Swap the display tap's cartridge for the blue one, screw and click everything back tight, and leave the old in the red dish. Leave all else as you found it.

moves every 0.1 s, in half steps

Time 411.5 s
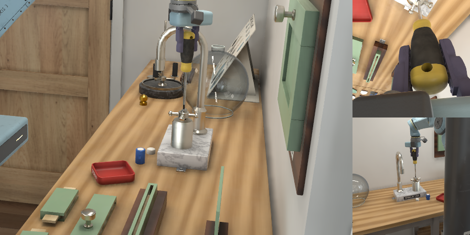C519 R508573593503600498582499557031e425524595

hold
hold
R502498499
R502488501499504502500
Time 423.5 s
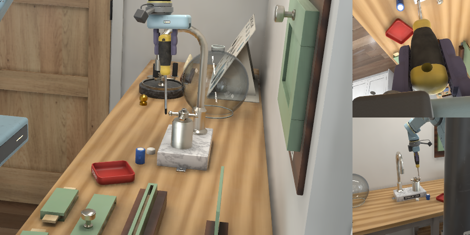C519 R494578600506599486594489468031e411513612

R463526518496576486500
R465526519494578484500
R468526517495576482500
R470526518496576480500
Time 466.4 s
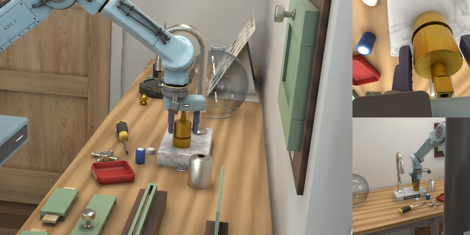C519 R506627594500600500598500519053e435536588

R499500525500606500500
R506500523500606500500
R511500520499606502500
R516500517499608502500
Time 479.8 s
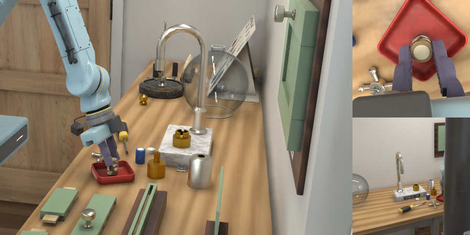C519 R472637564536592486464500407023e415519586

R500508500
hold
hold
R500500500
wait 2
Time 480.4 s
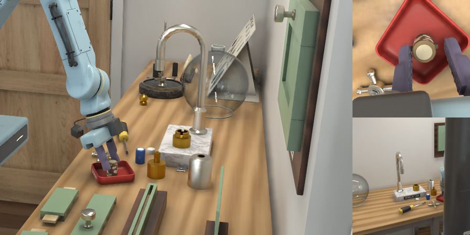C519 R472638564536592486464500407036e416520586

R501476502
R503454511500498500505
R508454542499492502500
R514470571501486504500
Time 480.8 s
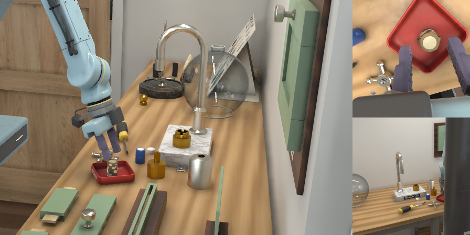C519 R473631568536592487466500406041e412515591

R518486593501482504500
R517498595501480502500
R516504580501482502500
R512504558501488502500
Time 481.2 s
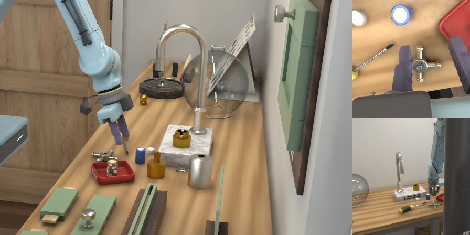C519 R477629587535593493479500402041e413514601

R505502531500494500500
R501502511500498500500
hold
hold
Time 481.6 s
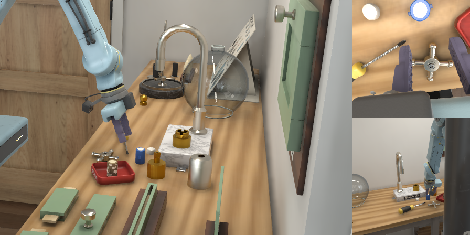C519 R477630591535594494482500402041e414515603

R527512494500496500500
R552526488500494500500
R547540489
R529538494500496500500
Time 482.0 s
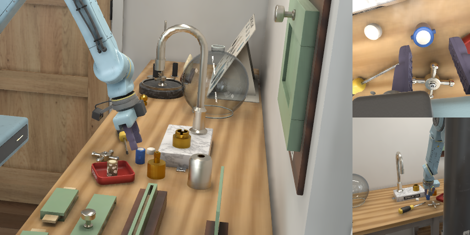C519 R485635590535594495485500401041e421520600

R514526494
R504512493
R499502496
hold
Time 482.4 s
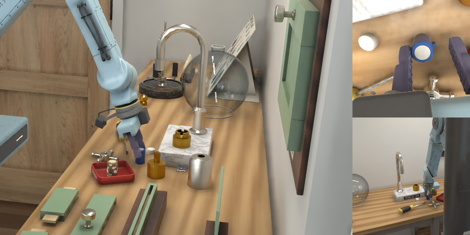C519 R487638588535594495486500401041e424523598

hold
R499500502500500500476
hold
R500500500
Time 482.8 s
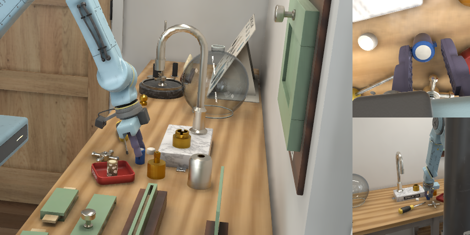C519 R487639589535594495486500401027e424523598

hold
hold
hold
hold
R500500500500500500490
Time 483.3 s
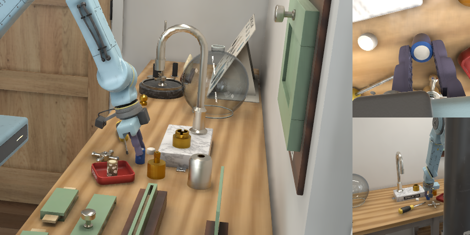C519 R487639588535594495486500401023e424523598

hold
hold
hold
hold
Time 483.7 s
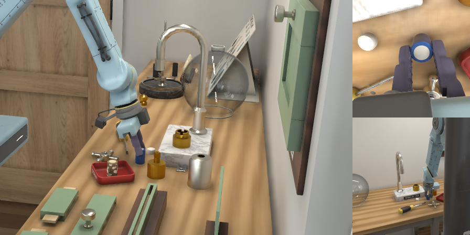C519 R487639588535594495486500401023e424523598

R502474501
R506448502
R522426509500502500500
R543416515
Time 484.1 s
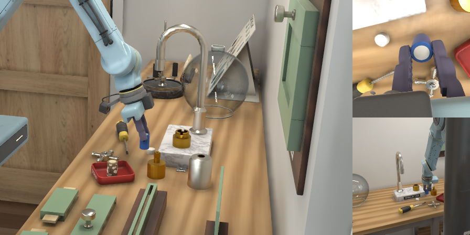C519 R490626590535594495485500401023e419518601

R560414522500502500500
R572420526500504500500
R581452531
R583486529500502500500
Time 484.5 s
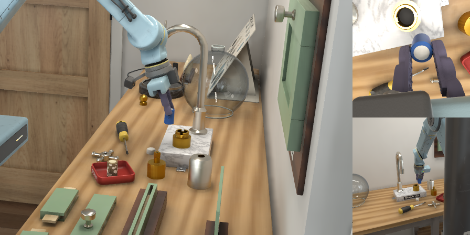C519 R507613596534594494483500401023e420519607

R561516520
R532528512501502498500
R511518503
R502506501
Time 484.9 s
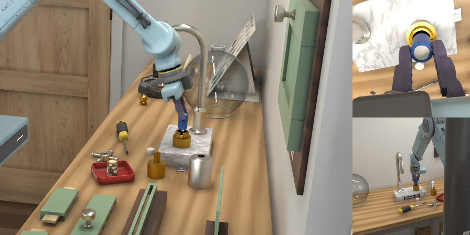C519 R513617598535594494482500402023e427524609

hold
hold
R502506501498504501500
R502510501498506501500
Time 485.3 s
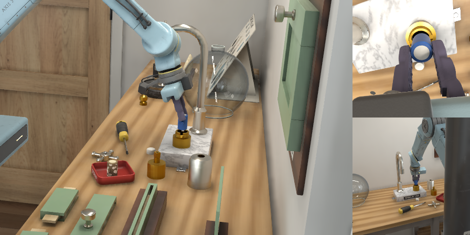C519 R513617598534594493480500402023e427525610

R502512501
R501510498500502500500
R500514500
R499518502
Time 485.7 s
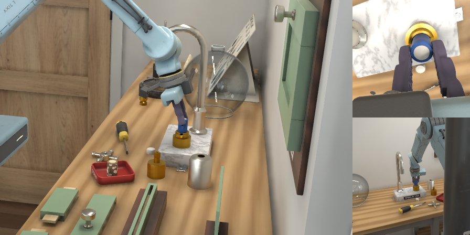C519 R513620598534594492479499402023e429526611

R500518500
R500516500
R500514500
R500512500
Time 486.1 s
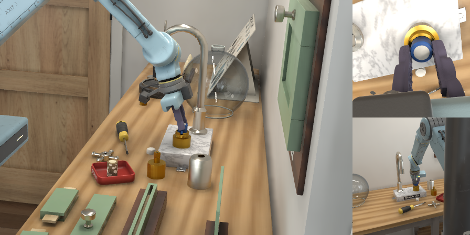C519 R513624598534594492479499402023e430527611

R500508500
R500504500
hold
hold
R500500500
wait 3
R500500500500500500513
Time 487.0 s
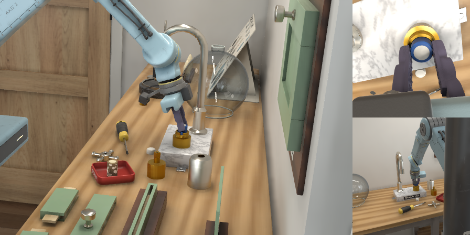C519 R513624598534594492479499402023e430528611

hold
hold
hold
R500488500500498500500
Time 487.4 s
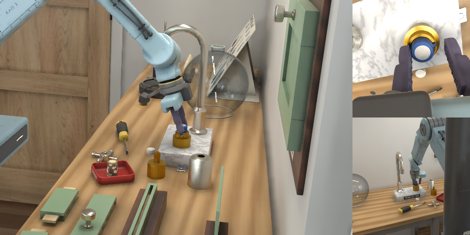C519 R513624598534594492479499402036e430528611

R498460499498494501500
R489450488494478507525
R475478465485446514500
R465510442479420521500
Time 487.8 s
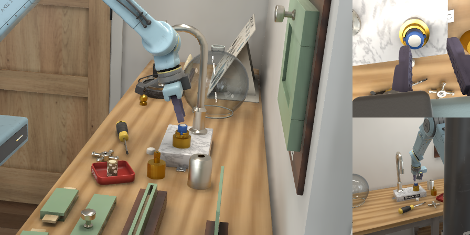C519 R511617595531595493500493400044e427524606

R460524438480412523500
R458526439483410522500
R458528437485410521500
R458528437488408519500
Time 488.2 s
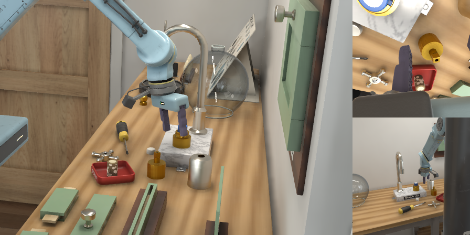C519 R502623581517598496564486425061e426526590

R460528440492410519500
R462526440494412519500
R463526443497414518500
R467522450500424515500
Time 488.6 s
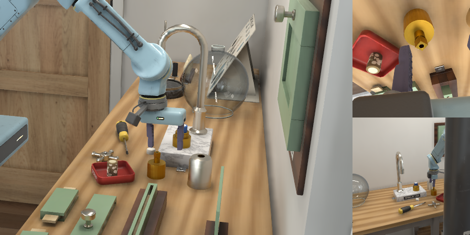C519 R493629568505600499598495482061e424530575

R476516463501444511500
R489508482501474504500
hold
hold
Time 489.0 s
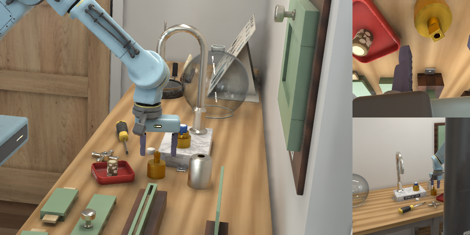C519 R490631563500600500600500508061e424532570

R503516511500506500500
R502534520500510500500
R502544520500510500500
R501544511500506500500
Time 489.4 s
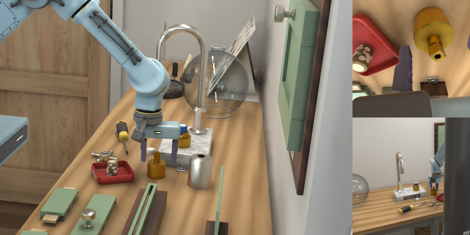C519 R490637566500600500600500502061e427534571

R501540504
R501536502500502500500
R502524501
R506512500
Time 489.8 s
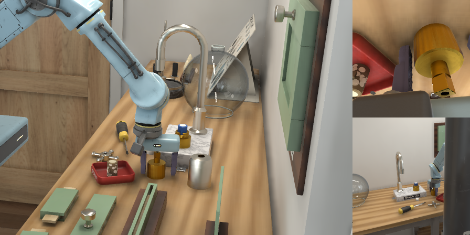C519 R491645567500600500600500501061e430538571

hold
hold
R500500500500500500476
hold
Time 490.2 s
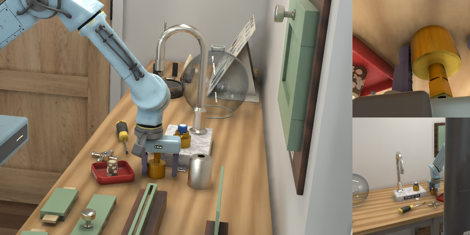C519 R491645567500600500600500501061e431539571

hold
hold
hold
hold
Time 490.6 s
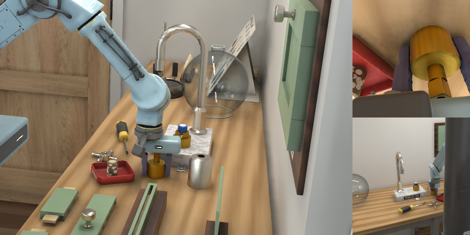C519 R491645567500600500600500501044e431539571

hold
R500498500500500500490
hold
hold
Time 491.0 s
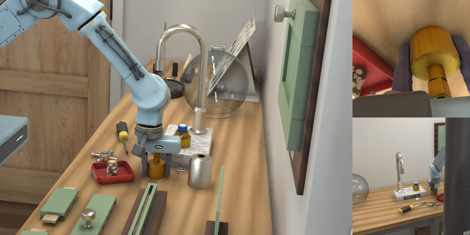C519 R491645567500600500600500501044e431539571

R500500500
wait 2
R502474501
R505446506500498500500
R513424521500494500500
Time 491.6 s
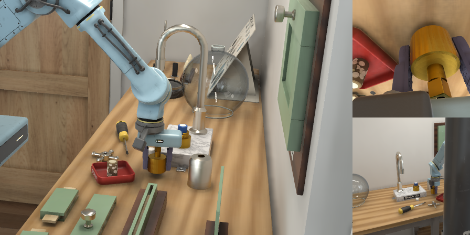C519 R492640567500600500600500501044e429536572

R524414537500490500500
R536410548500482500500
R541414556500468500500
R545434559500446500500
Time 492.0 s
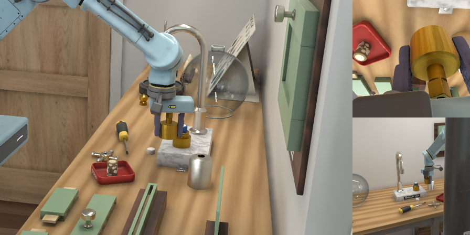C519 R497623575500600500599500512044e427531578

R543460559500426500500
R538484553500416500500
R533502543500420500500
R522516530500442500500
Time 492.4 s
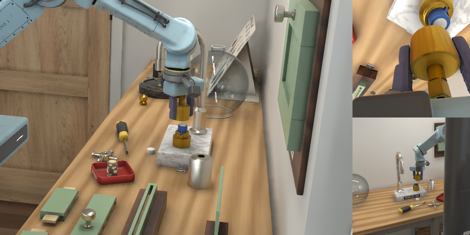C519 R507616589500600500573500569044e431535581

R512524516502466501500
R506516508
R502506501500496500500
hold
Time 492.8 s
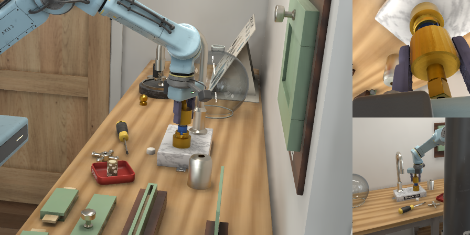C519 R509619591500600500561500579044e434537581

hold
R500506500
R500512500
R501516498
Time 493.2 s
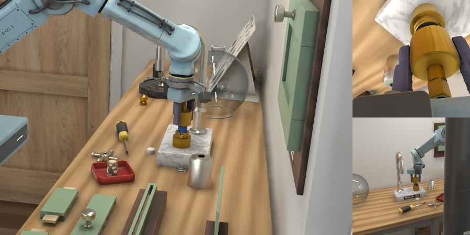C519 R509621591500600500561500579044e434538581

R501516498
R500516500
R500516500
R500512500
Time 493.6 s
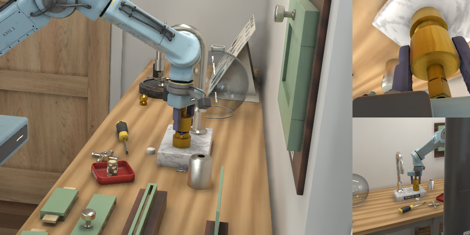C519 R509624591499600500561500579044e435540580

R500510500
R500510500
R500510500
R500510500
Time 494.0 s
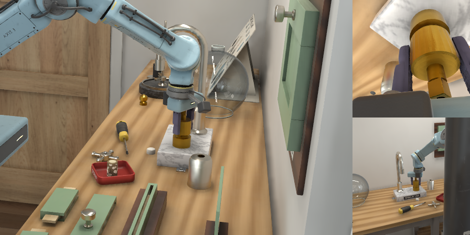C519 R509627591500600500561500579044e436540580

R499510502
hold
hold
R494502507500542500500
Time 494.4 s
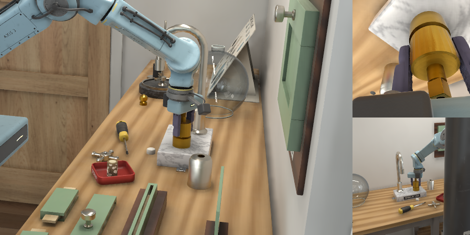C519 R509628591500600500561500579044e436541580

R488502511500584500500
R489502516500600500500
R492502519500604500500
R496502520500606500500
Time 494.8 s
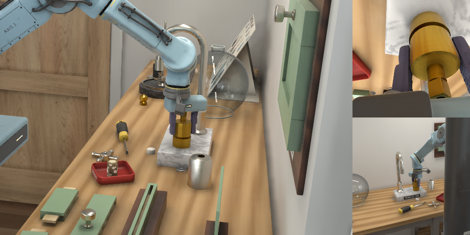C519 R507628594500600500598500520044e436537586

R500504521500604500500
R504504520500606500500
R509504519499608502500
R514504517499610502500
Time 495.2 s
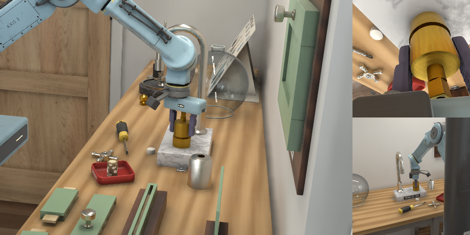C519 R507628598500600500582500443044e436536595

R517504513499610502500
R520504510499610502500
R521504506499610502500
R523504501499612502500
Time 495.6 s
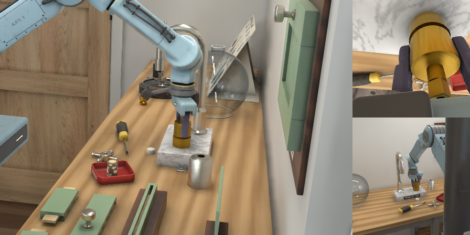C519 R511628601501600500513500401044e439537604

R522504496499610502500
R521504492501608502500
R521504487501610502500
R514504488500582500500
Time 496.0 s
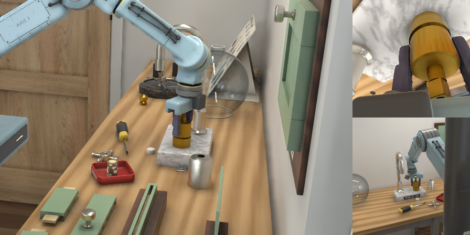C519 R515628600500600500435500424044e442542611

R507504492500536500500
hold
hold
R500500500500500500500
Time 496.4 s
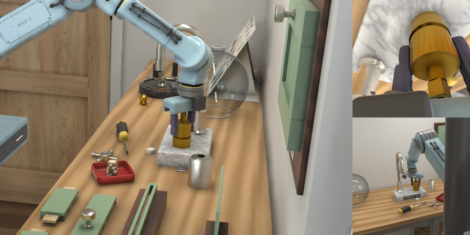C519 R516628599500600500423500436044e443542612

hold
hold
hold
R500500500500500500510
R500500500500500500509
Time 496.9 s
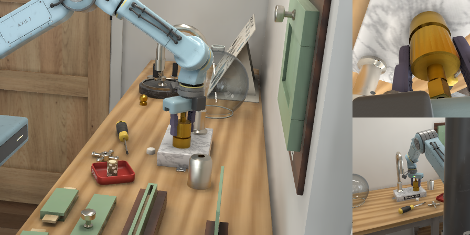C519 R516628599500600500423500436049e443542612

hold
hold
R500500500500494500500
R494500507500456500500
